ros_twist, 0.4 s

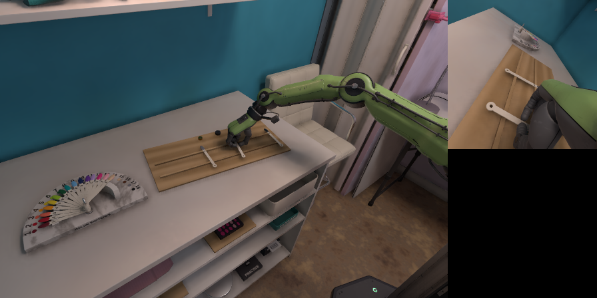R 489 -660 19, 2 0 -100, 100 -3 2, 0, tips 18 35 107, 19 56 108, 7 43 71, -10 41 64. Base. Camera 808 66 659, -26 -72 -64, -95 31 4

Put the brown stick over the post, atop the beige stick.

twist: {linear: {x: -0.001, y: 0.000, z: 0.040}, angular: {x: 0.04, y: 0.00, z: 0.07}}
gripper: {position: 0.000}
thumb: {thumb_x: 0.000, thumb_y: 0.000, thumb_z: 0.000}
index: {index_x: 0.000, index_y: 0.000, index_z: 0.000}
middle: {middle_x: 0.000, middle_y: 0.000, middle_z: 0.000}
ring: {ring_x: 0.000, ring_y: 0.000, ring_z: 0.000}
cmd_vel: {linear: {x: 0.000, y: 0.000}, angular: {z: 0.000}}
